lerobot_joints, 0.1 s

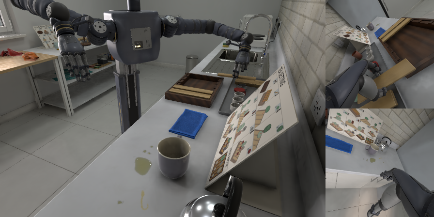R joints 34 123 -31 129 100 -45 26, 388 -412 1125, 0 0 -100, 100 0 0, 96, tips 15 -12 123, 21 106 124, 4 106 125, -13 107 122, -28 104 102. L joints 52 85 -59 91 123 -63 -66, 464 439 970, 3 -5 -100, -50 86 -6, 37, tips 15 -22 124, 24 -73 125, 7 -73 125, -10 -42 57, -22 -42 51. Torso joints 716. Base. Camera 1137 -576 1364, -71 51 -48, 58 82 0
{"right_j1.pos": 34.2, "right_j2.pos": 123.2, "right_j3.pos": -30.7, "right_j4.pos": 129.1, "right_j5.pos": 100.5, "right_j6.pos": -44.9, "right_j7.pos": 26.2, "right_grip.pos": 100, "right_thumb_x.pos": 14.9, "right_thumb_y.pos": -12.0, "right_thumb_z.pos": 123.1, "right_index_x.pos": 21.1, "right_index_y.pos": 105.6, "right_index_z.pos": 124.2, "right_middle_x.pos": 3.9, "right_middle_y.pos": 106.3, "right_middle_z.pos": 125.3, "right_ring_x.pos": -12.5, "right_ring_y.pos": 106.7, "right_ring_z.pos": 121.6, "right_little_x.pos": -28.2, "right_little_y.pos": 104.4, "right_little_z.pos": 102.2, "left_j1.pos": 51.7, "left_j2.pos": 85.3, "left_j3.pos": -58.7, "left_j4.pos": 91.0, "left_j5.pos": 123.5, "left_j6.pos": -62.8, "left_j7.pos": -66.3, "left_grip.pos": 38, "left_thumb_x.pos": 15.0, "left_thumb_y.pos": -21.6, "left_thumb_z.pos": 124.1, "left_index_x.pos": 23.9, "left_index_y.pos": -73.1, "left_index_z.pos": 125.4, "left_middle_x.pos": 6.6, "left_middle_y.pos": -73.4, "left_middle_z.pos": 124.7, "left_ring_x.pos": -10.4, "left_ring_y.pos": -41.8, "left_ring_z.pos": 56.5, "left_little_x.pos": -21.9, "left_little_y.pos": -41.7, "left_little_z.pos": 50.8, "t1.pos": 716.1, "forward.pos": 0.0, "left.pos": 0.0, "turn_left.pos": 0.0}

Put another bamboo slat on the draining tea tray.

{"right_j1.pos": 34.2, "right_j2.pos": 123.1, "right_j3.pos": -30.7, "right_j4.pos": 129.1, "right_j5.pos": 100.4, "right_j6.pos": -44.9, "right_j7.pos": 26.2, "right_grip.pos": 100, "right_thumb_x.pos": 14.9, "right_thumb_y.pos": -12.0, "right_thumb_z.pos": 123.1, "right_index_x.pos": 21.1, "right_index_y.pos": 105.6, "right_index_z.pos": 124.3, "right_middle_x.pos": 3.9, "right_middle_y.pos": 106.3, "right_middle_z.pos": 125.3, "right_ring_x.pos": -12.6, "right_ring_y.pos": 106.7, "right_ring_z.pos": 121.6, "right_little_x.pos": -28.2, "right_little_y.pos": 104.3, "right_little_z.pos": 102.2, "left_j1.pos": 50.0, "left_j2.pos": 87.4, "left_j3.pos": -58.6, "left_j4.pos": 103.7, "left_j5.pos": 121.1, "left_j6.pos": -54.8, "left_j7.pos": -57.4, "left_grip.pos": 23, "left_thumb_x.pos": 16.7, "left_thumb_y.pos": -42.0, "left_thumb_z.pos": 119.1, "left_index_x.pos": 22.7, "left_index_y.pos": -61.9, "left_index_z.pos": 123.3, "left_middle_x.pos": 6.2, "left_middle_y.pos": -63.1, "left_middle_z.pos": 121.8, "left_ring_x.pos": -10.2, "left_ring_y.pos": -43.6, "left_ring_z.pos": 55.6, "left_little_x.pos": -21.3, "left_little_y.pos": -41.3, "left_little_z.pos": 51.4, "t1.pos": 716.1, "forward.pos": 0.2, "left.pos": 0.0, "turn_left.pos": 0.0}
